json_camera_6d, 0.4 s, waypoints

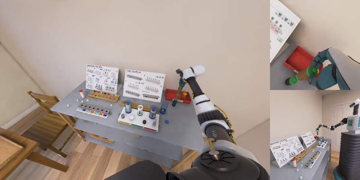R 401 -40 774, 1 77 64, 23 -62 75, 27, tips 15 26 124, 24 68 125, 7 67 125, -10 42 56, -22 42 51. Base. Head -22 40. Camera 723, 0 -76 -64
{"arm": {"position": [0.401, -0.040, 0.774], "rotation": [-0.973, -0.142, 0.182, 0.231, -0.624, 0.747], "gripper": 0.027, "thumb": [0.015, 0.026, 0.124], "index": [0.024, 0.068, 0.125], "middle": [0.007, 0.067, 0.125], "ring": [-0.010, 0.042, 0.056], "little": [-0.022, 0.042, 0.051]}, "base": [0.000, 0.000, 0.000], "head": [-0.386, 0.698]}

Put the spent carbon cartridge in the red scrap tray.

{"arm": {"position": [0.401, -0.040, 0.775], "rotation": [-0.973, -0.141, 0.183, 0.231, -0.623, 0.747], "gripper": 0.012, "thumb": [0.017, 0.044, 0.119], "index": [0.022, 0.058, 0.122], "middle": [0.006, 0.060, 0.122], "ring": [-0.010, 0.042, 0.056], "little": [-0.021, 0.041, 0.052]}, "base": [-0.017, -0.068, 0.067], "head": [-0.387, 0.698]}
